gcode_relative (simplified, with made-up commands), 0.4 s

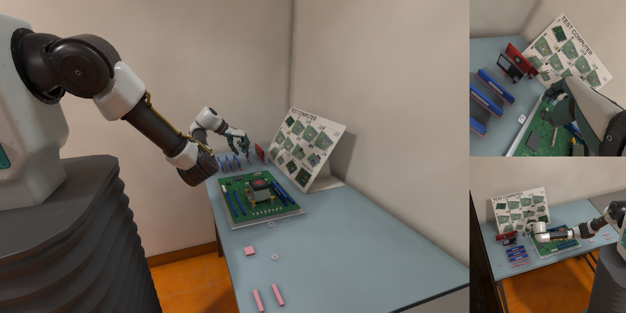R 422 -558 130, -4 -18 -98, 22 -96 17, 17, tips 15 31 124, 24 63 126, 6 63 125, -10 40 66, -21 39 60. Base. Camera -468 -360 510, 90 -17 -41, -21 -98 -6

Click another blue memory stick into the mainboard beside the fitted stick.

G91 G1 X-3.8 Y0.0 Z1.7 A0.0 B-0.1 C0.0 S17.1
M100 (base) 15.5 2.3 2.6
